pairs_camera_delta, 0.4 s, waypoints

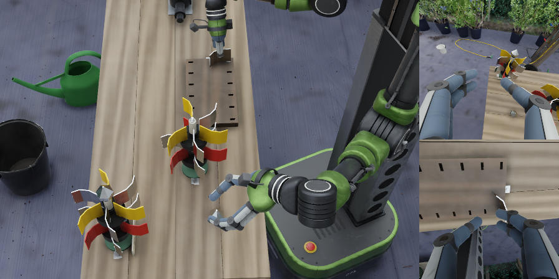R 31 -294 1914, 6 47 88, -9 -87 48, 24, tips 0 -21 146, 12 20 147, -12 20 147. L 15 146 1260, -82 37 43, -7 -82 57, 40, tips 0 29 145, 12 -28 147, -12 -28 147. Base. Camera 1543, -1 -57 -82

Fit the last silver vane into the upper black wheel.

R: position x=+17 y=-26 z=+50 rotation rx=+0.6 ry=+1.2 rz=+1.8 thumb thumb_x=+0 thumb_y=+0 thumb_z=+0 index index_x=+0 index_y=+1 index_z=+0 middle middle_x=+0 middle_y=+0 middle_z=+0 | L: position x=+0 y=+0 z=+0 grip=-1 thumb thumb_x=+0 thumb_y=-1 thumb_z=+0 index index_x=+0 index_y=+0 index_z=+0 middle middle_x=+0 middle_y=+1 middle_z=+0 | base forward=+0 left=+0 turn_left=+0.0
